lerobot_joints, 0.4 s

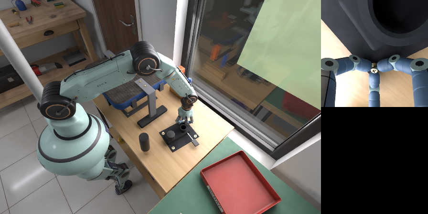R joints 24 61 81 3 33 -135, 514 -239 4, -1 0 -100, -31 95 0, 11, tips 0 -14 132, 12 7 132, -12 7 132. Torso joints 316. Base. Camera 12 -586 916, 40 46 -79, 75 -66 0
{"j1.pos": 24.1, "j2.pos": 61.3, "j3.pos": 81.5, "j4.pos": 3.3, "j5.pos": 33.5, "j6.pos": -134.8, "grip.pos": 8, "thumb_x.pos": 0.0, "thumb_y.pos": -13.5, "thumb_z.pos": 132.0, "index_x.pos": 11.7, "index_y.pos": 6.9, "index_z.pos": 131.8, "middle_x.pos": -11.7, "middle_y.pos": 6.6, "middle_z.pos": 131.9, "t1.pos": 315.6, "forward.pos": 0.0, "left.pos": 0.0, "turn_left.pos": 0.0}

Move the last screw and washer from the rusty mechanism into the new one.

{"j1.pos": 24.0, "j2.pos": 61.7, "j3.pos": 81.4, "j4.pos": 3.3, "j5.pos": 33.1, "j6.pos": -134.7, "grip.pos": 0, "thumb_x.pos": 0.0, "thumb_y.pos": -9.8, "thumb_z.pos": 129.3, "index_x.pos": 8.7, "index_y.pos": 3.0, "index_z.pos": 129.7, "middle_x.pos": -8.3, "middle_y.pos": 3.8, "middle_z.pos": 129.5, "t1.pos": 315.6, "forward.pos": -0.1, "left.pos": -0.1, "turn_left.pos": 0.0}
